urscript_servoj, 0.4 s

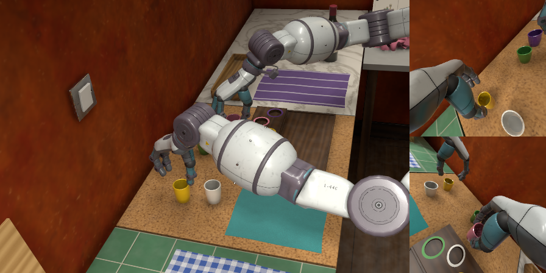R joints 78 41 -55 93 -132 66 -154, 839 -181 111, 1 1 -100, 95 30 1, 37, tips 21 27 153, 34 83 155, 8 86 155. L joints 83 18 -46 62 47 -64 1, 964 74 98, 1 0 -100, -88 47 -1, 70, tips 22 -13 153, 33 -103 155, 9 -103 154. Torso joints 472. Camera 625 1017 916, 21 -79 -58, -98 -18 -10
servoj([1.3634, 0.7143, -0.9574, 1.6235, -2.2957, 1.1492, -2.6883]) # right
rq_move(175) # right
set_thumb([0.021, 0.027, 0.153]) # right
set_index([0.034, 0.083, 0.155]) # right
set_middle([0.008, 0.086, 0.155]) # right
servoj([1.4432, 0.3082, -0.8042, 1.0863, 0.8231, -1.1136, 0.0092]) # left
rq_move(105) # left
set_thumb([0.022, -0.013, 0.153]) # left
set_index([0.033, -0.103, 0.155]) # left
set_middle([0.009, -0.103, 0.154]) # left
set_torso([0.472])

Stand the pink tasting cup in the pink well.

servoj([1.2659, 0.9119, -0.8944, 1.7657, -2.2544, 1.1208, -2.6502]) # right
rq_move(206) # right
set_thumb([0.022, 0.044, 0.150]) # right
set_index([0.032, 0.075, 0.153]) # right
set_middle([0.008, 0.077, 0.152]) # right
servoj([1.4452, 0.3090, -0.8038, 1.0882, 0.8229, -1.1156, 0.0101]) # left
rq_move(104) # left
set_middle([0.009, -0.104, 0.154]) # left
set_torso([0.471])
